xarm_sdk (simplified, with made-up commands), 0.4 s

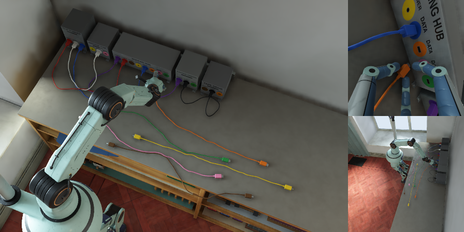R 708 -115 842, 72 20 -67, 55 -74 37, 32, tips 0 -23 146, 21 12 146, -21 12 146. Base. Camera -202 -557 2512, 41 15 -90, 36 -93 0
arm.set_servo_cartesian([707.6, -114.8, 841.6, 150.9, -39.9, 56.3])
arm.set_gripper_position(192)
arm.move_thumb(0.0, -23.3, 145.9)
arm.move_index(21.0, 12.0, 146.3)
arm.move_middle(-21.4, 12.1, 146.3)
base.move(0.0, 0.0, 0.0)

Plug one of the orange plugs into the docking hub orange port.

arm.set_servo_cartesian([708.0, -115.2, 839.8, 150.8, -39.8, 56.3])
arm.set_gripper_position(53)
arm.move_thumb(0.0, -11.9, 146.1)
arm.move_index(11.0, 6.0, 146.3)
arm.move_middle(-10.4, 5.5, 146.4)
